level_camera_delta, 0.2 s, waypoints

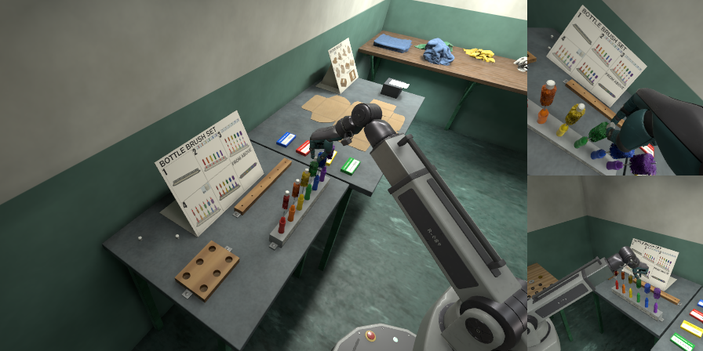R 224 630 815, 0 100 0, -84 0 55, 0, tips 16 42 121, 16 64 122, 7 33 70, -8 29 65, -16 31 56. Base. Camera 874, 4 66 75, 100 -6 0

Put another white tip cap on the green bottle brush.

R501500499t501509496i501491499m500500499r500500498l501500501 B500500500
